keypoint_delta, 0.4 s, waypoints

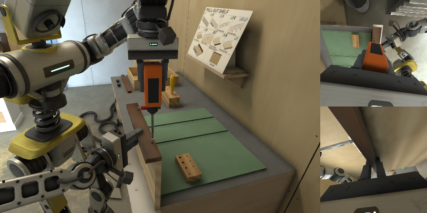R -58 376 506, 60 0 80, 0 100 0, 14. L -15 194 463, 0 100 -1, -99 0 -14, 42. Base. Camera 1431, 1 48 88, 100 -2 0

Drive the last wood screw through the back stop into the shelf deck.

R501500500499516500499487500 L502510498508500504488500501
